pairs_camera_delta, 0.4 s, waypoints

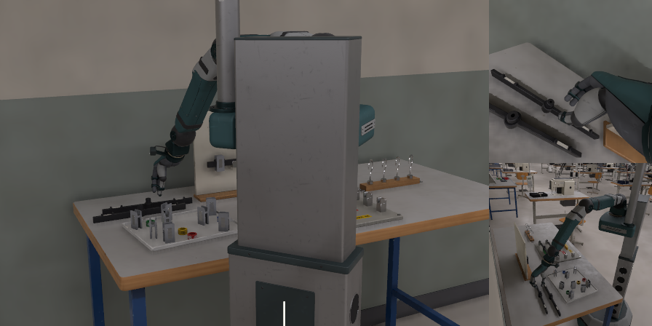R -282 89 1955, -17 97 15, -40 -20 89, 25, tips 15 27 125, 22 67 125, 4 67 126. Base. Camera 593, -1 -97 -23

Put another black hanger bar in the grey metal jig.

position x=+0 y=+40 z=+10 rotation rx=+0.1 ry=+0.0 rz=+0.1 grip=-1 thumb thumb_x=+0 thumb_y=+0 thumb_z=+0 index index_x=+0 index_y=+0 index_z=+0 middle middle_x=+0 middle_y=+0 middle_z=+0 | base forward=+0 left=+0 turn_left=+0.0
